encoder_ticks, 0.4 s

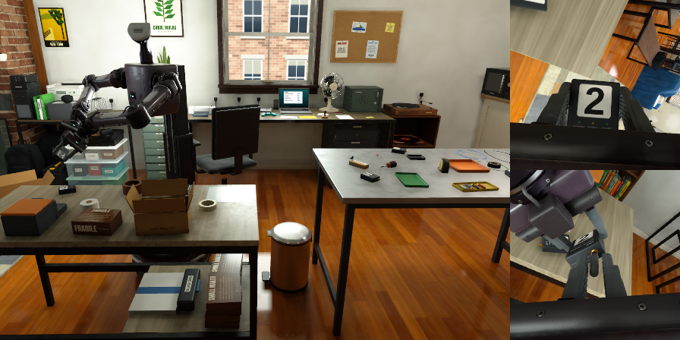R joints 55 77 -89 125 1 -11 33, 498 -138 214, 67 59 -44, 73 -44 52, 17. L joints 66 24 -93 101 -26 -54 21, 551 -72 162, 71 -31 -63, 62 -15 77, 54. Torso joints 747. Base. Camera 1158 1778 710, -70 -63 -34, -67 74 1
2673,2929,1039,3474,2054,1917,2419,17,2803,2323,991,3194,1749,1433,2286,54,747,0,0,2048

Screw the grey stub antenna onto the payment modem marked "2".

2740,2930,968,3475,2062,1916,1848,17,2803,2323,993,3195,1747,1432,2287,44,746,0,0,2048
